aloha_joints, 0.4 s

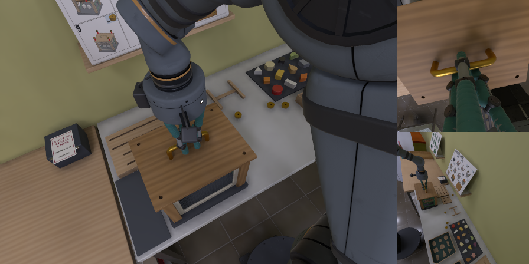R joints -63 51 17 108 -17 65 -36, 446 207 247, -2 0 -100, 50 -86 -1, 20. Torso joints 856. Base. Camera 192 273 670, 53 -19 -82, -46 -89 -9
[-1.094, 0.885, 0.300, 1.891, -0.304, 1.137, -0.632, 0.16, 0.856, 0.000, 0.000, 0.000]

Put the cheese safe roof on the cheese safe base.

[-1.099, 0.890, 0.339, 1.910, -0.287, 1.082, -0.615, 0.01, 0.855, 0.000, 0.000, 0.000]
